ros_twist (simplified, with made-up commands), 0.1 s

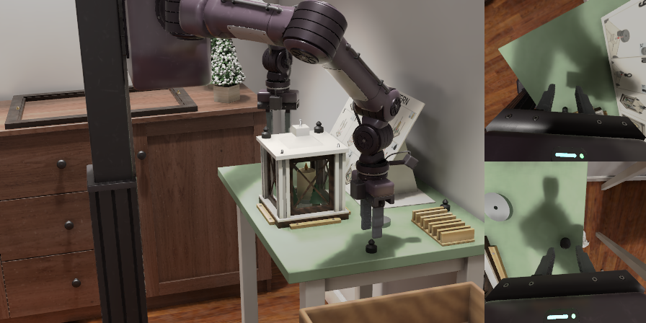R 430 -315 55, 0 0 -100, 9 -100 0, 40. L 370 226 133, 0 1 -100, 89 -46 0, 38. Base. Camera -124 -1646 682, 19 93 -31, 98 -21 -4

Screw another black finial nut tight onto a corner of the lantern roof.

right_twist: {linear: {x: 0.003, y: 0.000, z: -0.049}, angular: {x: 0.00, y: 0.00, z: 0.00}}
right_gripper: {position: 0.040}
left_twist: {linear: {x: -0.003, y: 0.003, z: 0.001}, angular: {x: 0.00, y: 0.00, z: 0.00}}
left_gripper: {position: 0.038}
cmd_vel: {linear: {x: 0.000, y: 0.000}, angular: {z: 0.00}}
